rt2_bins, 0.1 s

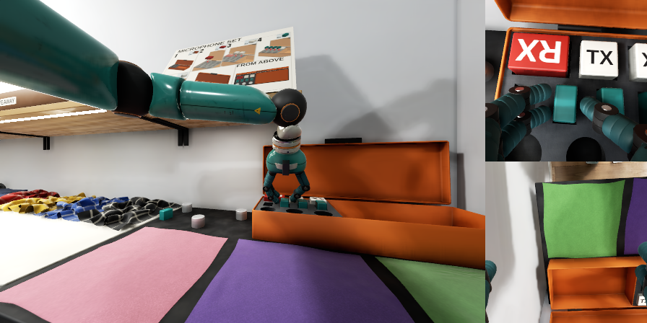R 394 -318 341, 0 0 -100, 0 100 0, 126, tips 0 -75 146, 12 74 147, -12 74 147. L 631 26 91, 53 2 -85, 1 -100 -2, 26, tips 0 22 146, 12 -21 147, -12 -21 147. Base. Head 15 0. Camera 178 23 186, 97 26 0, 26 -97 0

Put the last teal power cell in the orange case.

0 128 128 128 128 128 128 0 128 128 128 128 128 128 128 128 128 127 130 134 128 122 126 203 128 128 128 128 128 128 128 128 128 128 128 128 128 128
